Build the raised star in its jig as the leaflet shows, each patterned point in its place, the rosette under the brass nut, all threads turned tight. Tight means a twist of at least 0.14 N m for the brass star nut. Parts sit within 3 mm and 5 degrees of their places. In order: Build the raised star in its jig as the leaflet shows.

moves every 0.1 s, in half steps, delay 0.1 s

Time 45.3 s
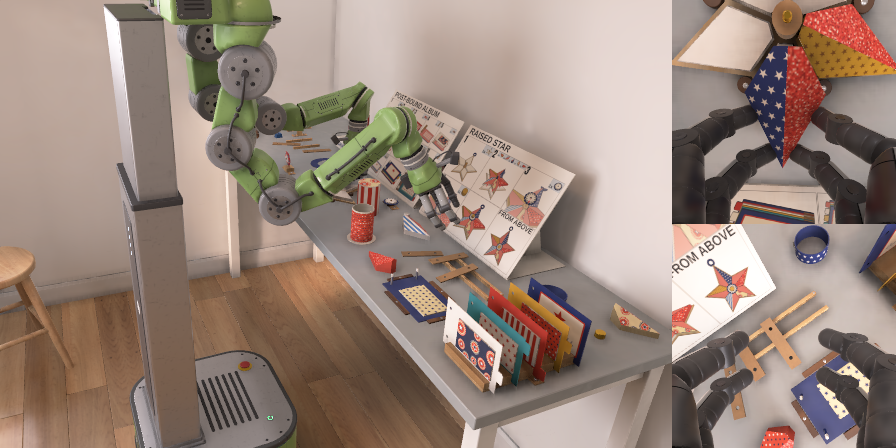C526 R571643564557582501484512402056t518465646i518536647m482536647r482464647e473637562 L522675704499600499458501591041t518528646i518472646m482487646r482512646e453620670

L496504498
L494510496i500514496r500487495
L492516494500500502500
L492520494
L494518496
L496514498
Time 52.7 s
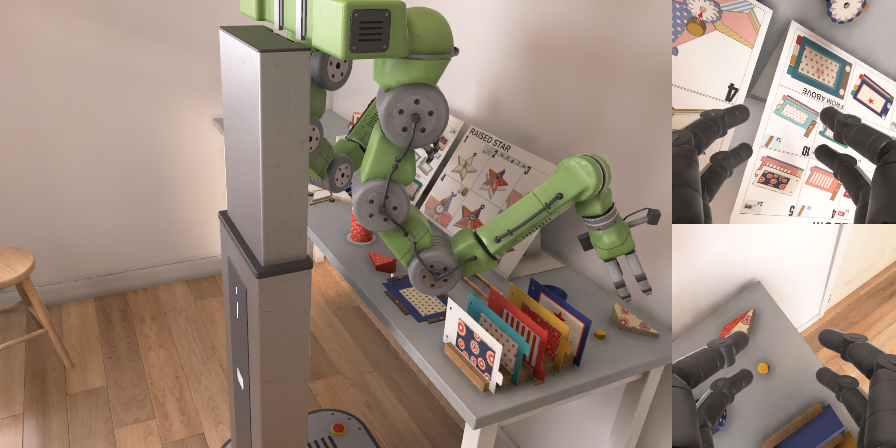C526 R648643495557582500483512402056t518465646i518536647m482536647r482464647e551637495 L568643669538582542422504563056t518536647i518464647m482465647r482536647e500630593

R523500514509512515500
R540508527514520525500
R561530542520530529500
R574558551522538531500
R574582559522542525500
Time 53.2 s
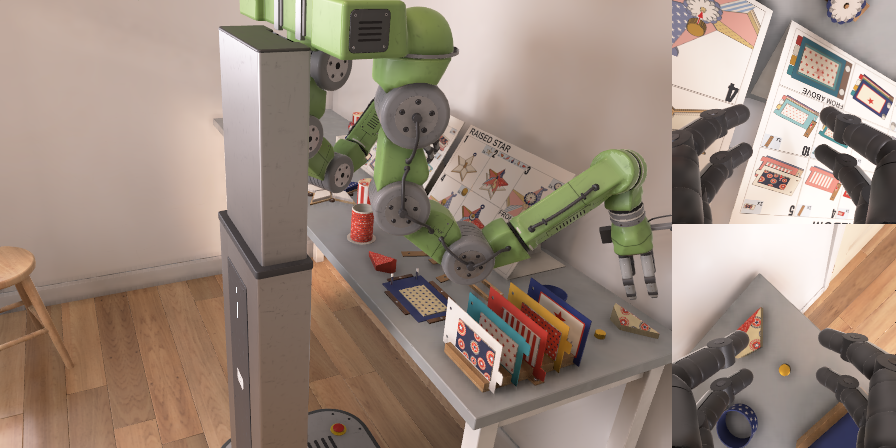C526 R659648503540592502463519409056t518465646i518536647m482536647r482464647e566632496 L568643669538582542422504563056t518536647i518464647m482465647r482536647e500630593

R570596561517542519500
R558594554510536529500
R547580545503528542500
R530552530499520540500
R515528515498512530500
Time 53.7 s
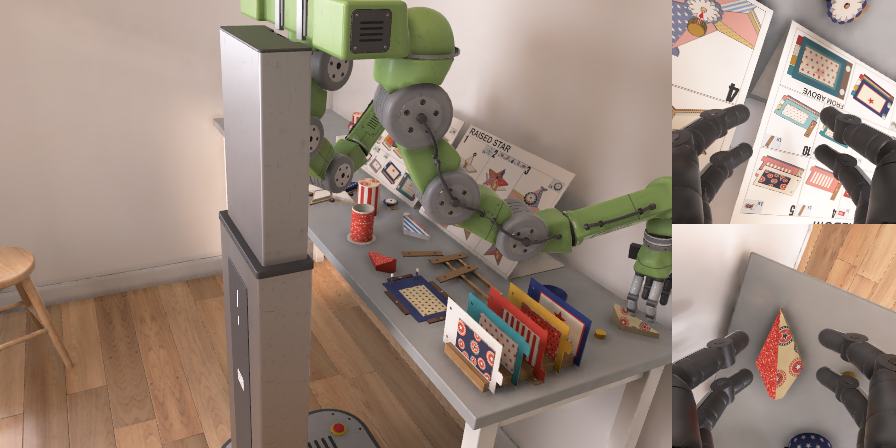C526 R675672517507600501430506429056t518465646i518536647m482536647r482464647e594618504 L568643669538582542422504563056t518536647i518464647m482465647r482536647e500630593

R504510504499504516500
hold
R496498498
hold
hold
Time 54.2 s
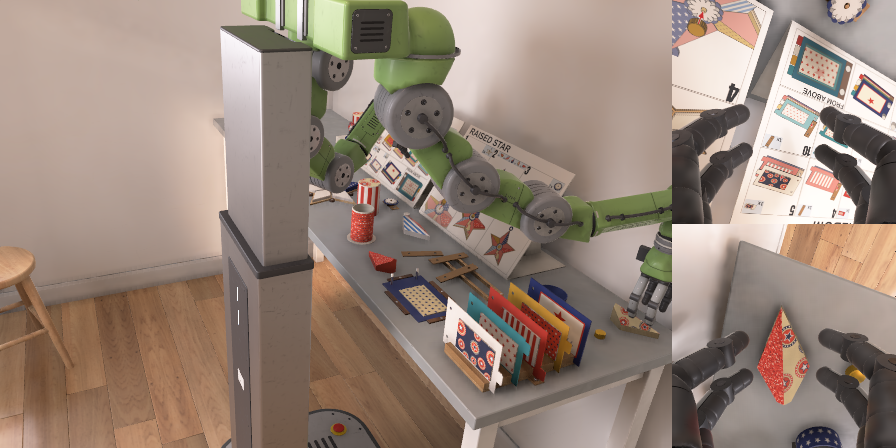C526 R675674517500600500428500430056t518465646i518536647m482536647r482464647e599613505 L568643669538582542422504563056t518536647i518464647m482465647r482536647e500630593

R498504500
R498508500
R496516500
R496522500498500498500
R494528500
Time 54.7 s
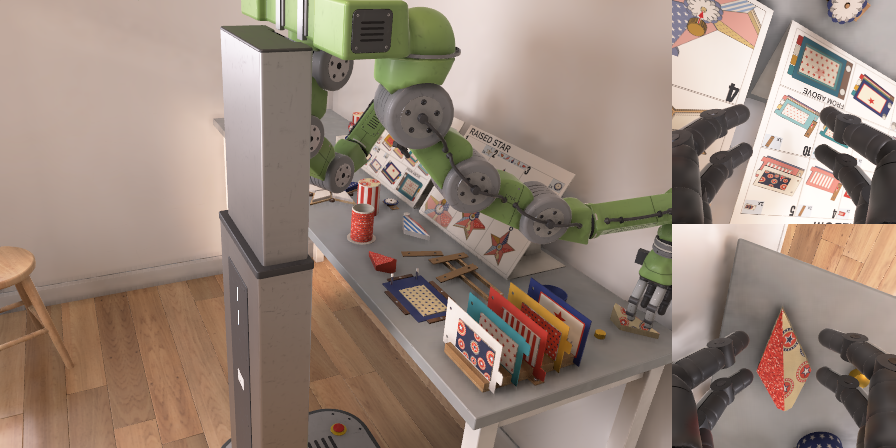C526 R675677518500600500428500430056t518465646i518536647m482536647r482464647e599613505 L568643669538582542422504563056t518536647i518464647m482465647r482536647e500630593

R496530500
R498528500
R498524500
R498516500
R498506498
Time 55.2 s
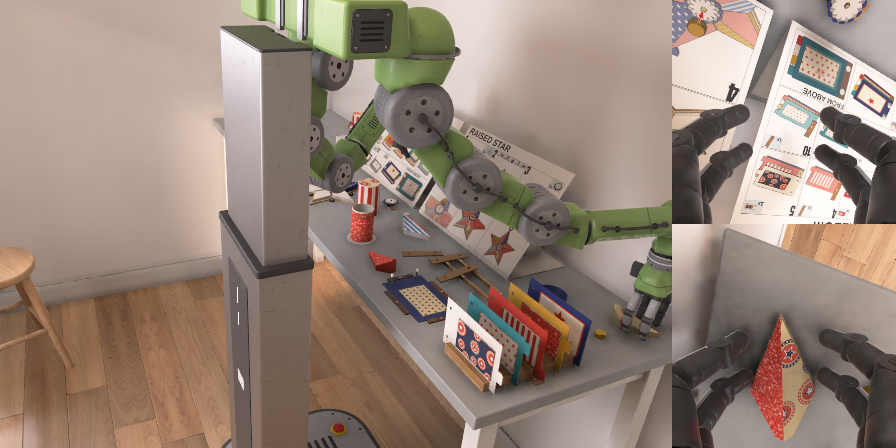C526 R675685518500600499428500430056t518465646i518536647m482536647r482464647e599615505 L568643669538582542422504563056t518536647i518464647m482465647r482536647e500630593

hold
hold
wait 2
R498498500t500504500i500495500m500495500r500505500
Rt500505500
Rt500505500i500495500m500495500r500505500
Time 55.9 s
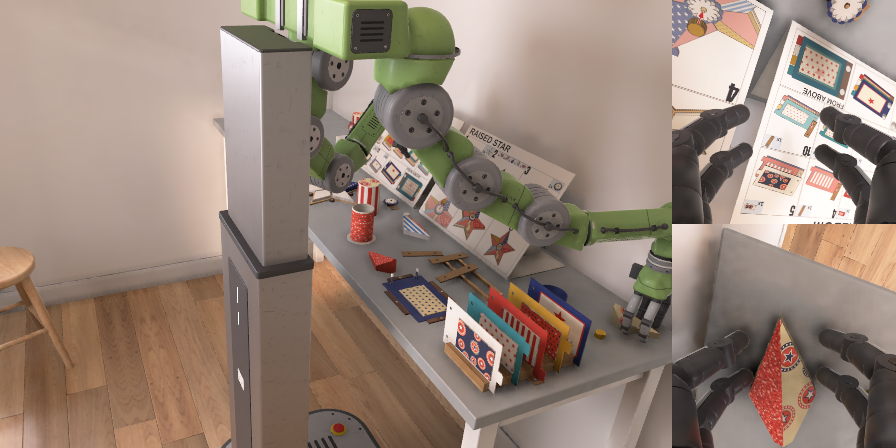C526 R675685518500600499428500430052t518466646i518534647m482534647r482466647e599615505 L568643669538582542422504563056t518536647i518464647m482465647r482536647e500630593

Rt500505500i500495500m500495500r500505500
Rt500505500i500495500m500499500r500501500
Rt500505500i500495500
Rt500505500i500495500
Rt500505500i500495500
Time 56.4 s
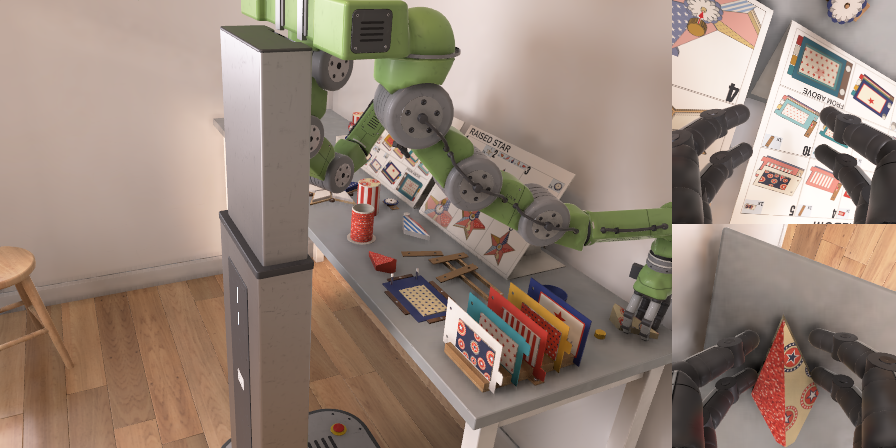C526 R675685518500600499428500430037t518474646i518527647m482532647r482468647e599615505 L568643669538582542422504563056t518536647i518464647m482465647r482536647e500630593

Rt500505500i500495500
Rt500505500i500495500
Rt500505500i500495500
Rt500505500i500495500
Rt500505500i500495500
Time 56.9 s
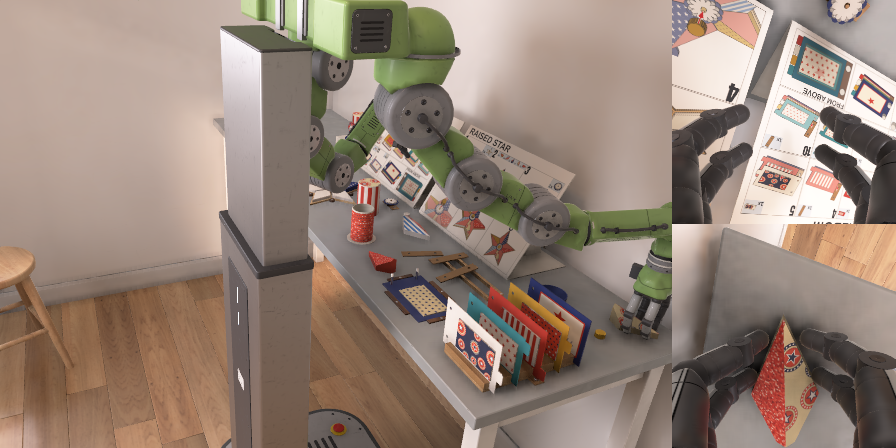C526 R675685518500600499428500430023t518481646i518520647m482532647r482468647e599615505 L568643669538582542422504563056t518536647i518464647m482465647r482536647e500630593

Rt500505500i500495500
Rt500505500i500495500
Rt500501499i500498499m500498499r500502499
Rt500504498i500493497m500492498r500508498
Rt500508496i500487494m500486497r500514497
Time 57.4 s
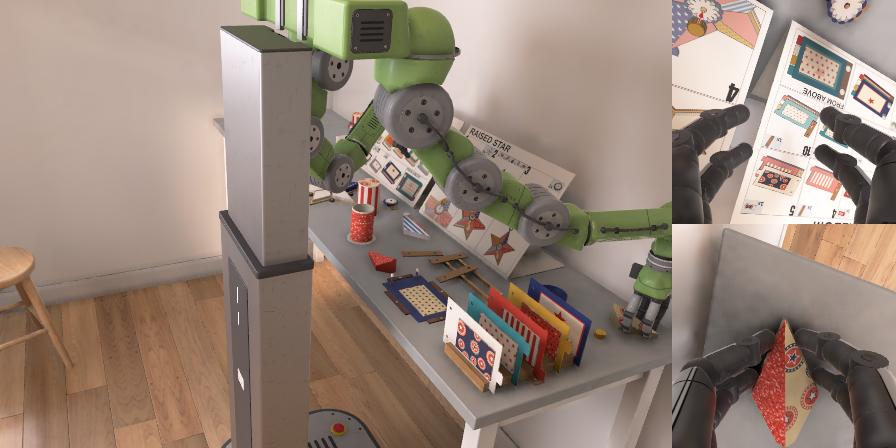C526 R675685518500600499428500430014t518486647i518516647m482532647r482469647e599615505 L568643669538582542422504563056t518536647i518464647m482465647r482536647e500630593

Rt500510496i500485494m500484497r500516497
R498494500
R498488500
R498482500m500486496
R498474498r500514496
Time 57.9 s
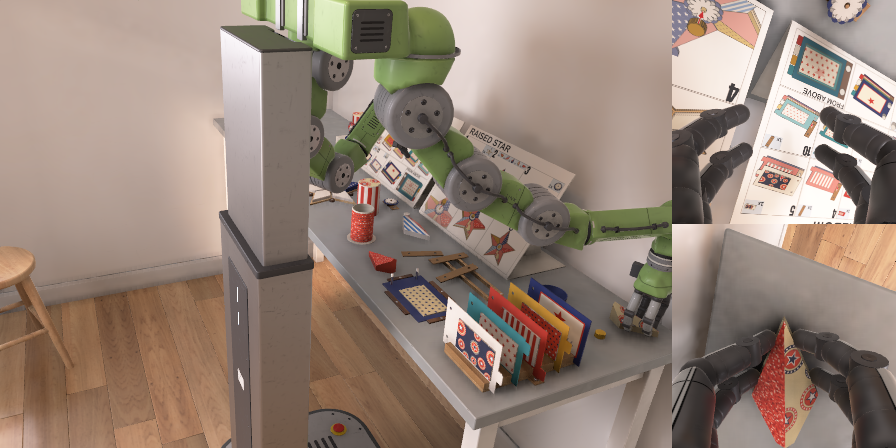C526 R675684518500600499428500430011t518487646i518514646m482529646r482471647e599615505 L568643669538582542422504563056t518536647i518464647m482465647r482536647e500630593

R496468498
R496466498
R498468500
R498474500
R498484500
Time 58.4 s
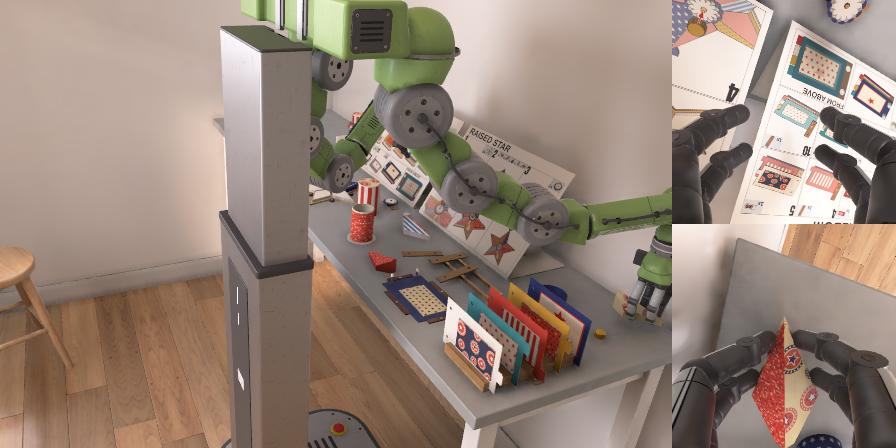C526 R675676518501600499428500430011t518487646i518514646m482529646r482471646e598614505 L568643669538582542422504563056t518536647i518464647m482465647r482536647e500630593

R498490500
hold
hold
R492492503503502492500
R486482507507506479500
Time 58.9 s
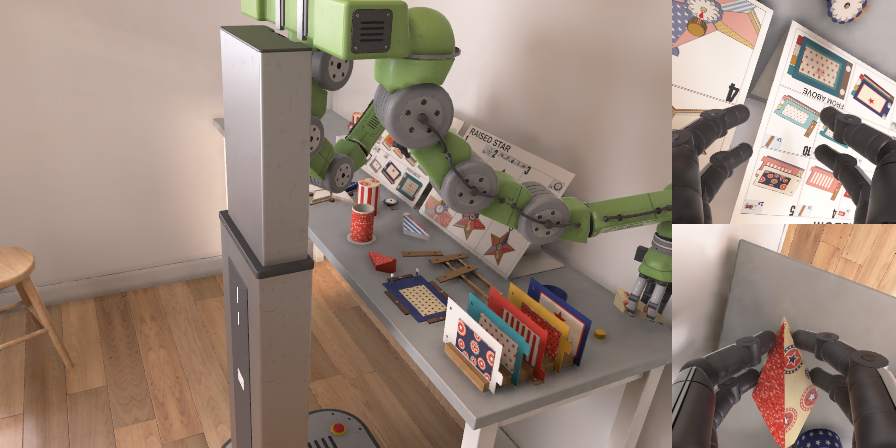C526 R675674518503600500428502431011t518487646i518514646m482529646r482471646e597615505 L568643669538582542422504563056t518536647i518464647m482465647r482536647e500630593

R469462518511512463500
R454444531517518451500
R433424545521524450500
R414404556527532458500
R400400565532536476500
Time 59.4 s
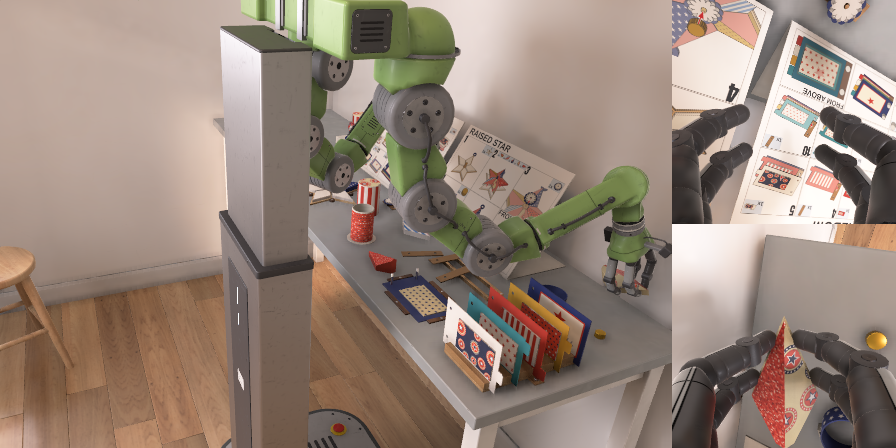C526 R665660526538592510425537445011t518487646i518514646m482529646r482471646e575631503 L568643669538582542422504563056t518536647i518464647m482465647r482536647e500630593

R396412563532538498500
R398436557529538512500
R397466549527538520500
R407486541525534520500
R422496530523526510500
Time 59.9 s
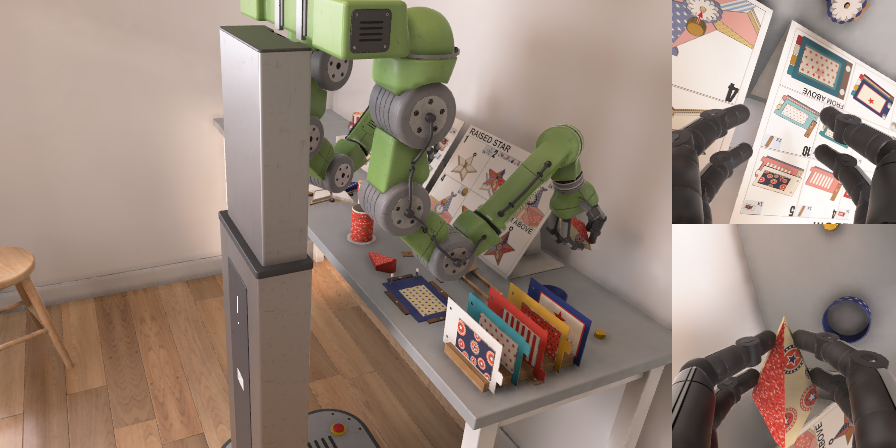C526 R638643541542589519412545485011t518487646i518514646m482529646r482471646e557636504 L568643669538582542422504563056t518536647i518464647m482465647r482536647e500630593

R443500518516518503500
R465502509510510501500
R486500503
R496500500502502502500
hold
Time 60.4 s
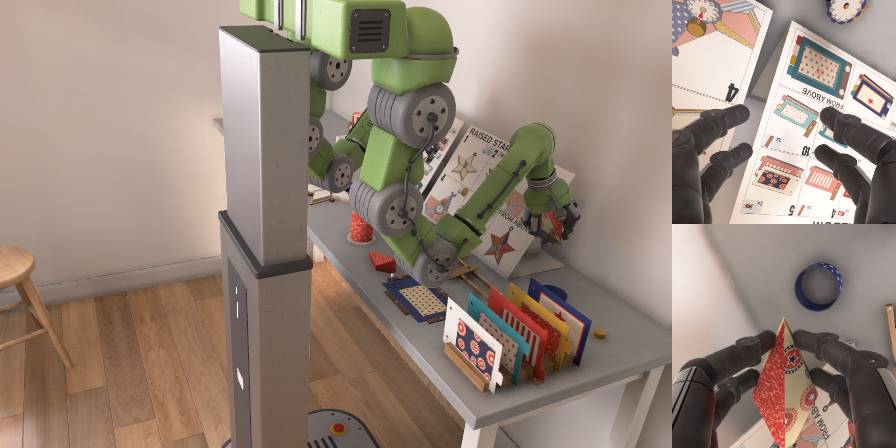C526 R627643545543587523410544501011t518487646i518514646m482529646r482471646e549638503 L568643669538582542422504563056t518536647i518464647m482465647r482536647e500630593

R498498498500500500500
R498498498
B499502500
B498506500
B497512500
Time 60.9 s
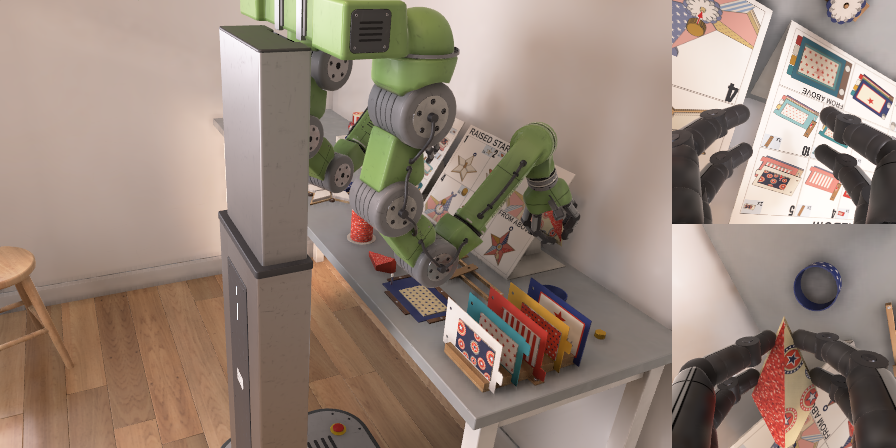C526 R627643545543587523410544501011t518487646i518514646m482529646r482471646e548638503 L567643670538582542422504563056t518536647i518464647m482465647r482536647e499630594

B495519500
B492526500
B490532500
B489537500
B488542499
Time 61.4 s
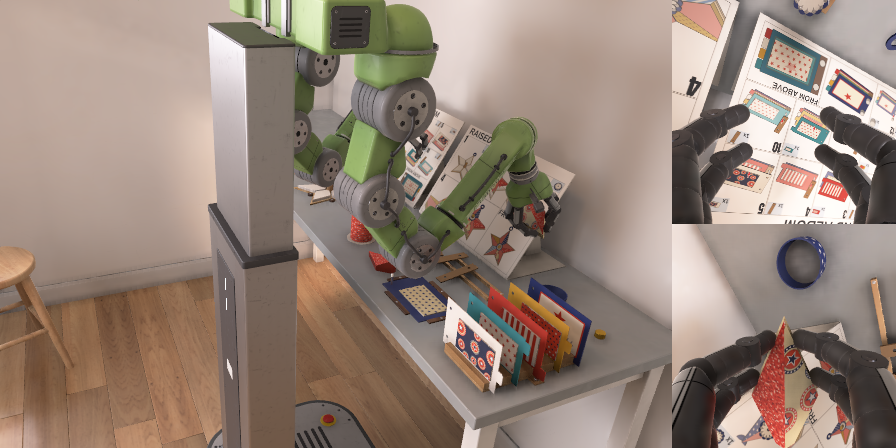C526 R619643555543587523410544501011t518487646i518514646m482529646r482471646e541638511 L559643679538582542422504563056t518536647i518464647m482465647r482536647e492630602

B486548499
B485553500
B483556500
B482560500
B482563499
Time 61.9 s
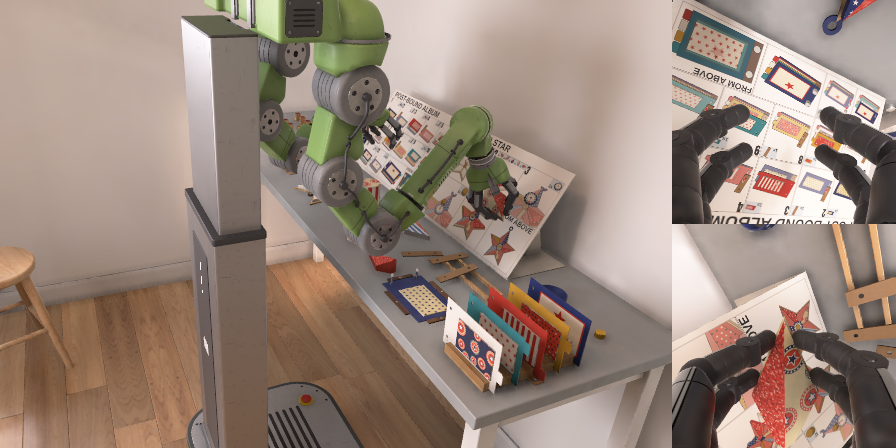C526 R600643576543587523410544501011t518487646i518514646m482529646r482471646e524638532 L541643701538582542422504563056t518536647i518464647m482465647r482536647e475630622

B481565499
B480566500
B480568500
B480569500
B480569499
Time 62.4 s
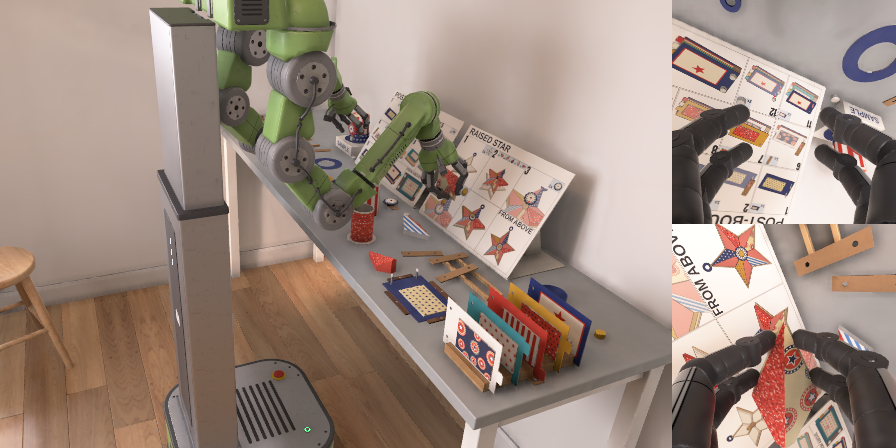C526 R574643607543587523410544501011t518487646i518514646m482529646r482471646e495638565 L514643732538582542422504563056t518536647i518464647m482465647r482536647e446630656

B480568499
B481566499
B481563500
B482561500
B483558500
